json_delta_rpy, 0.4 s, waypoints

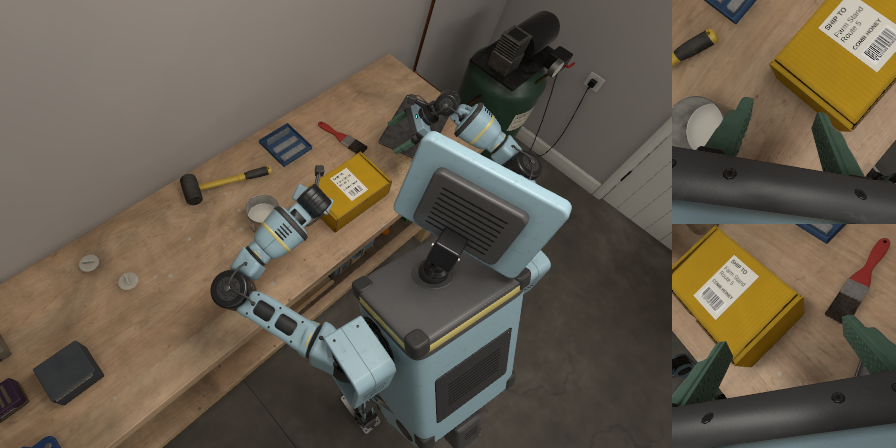R 609 -299 1078, 30 61 -74, 90 -44 0, 110. L 543 67 1065, 51 -29 -81, -75 -61 -25, 60. Base. Camera -101 487 2234, 39 -32 -86, -53 -84 7

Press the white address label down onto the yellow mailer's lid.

{"done": true}
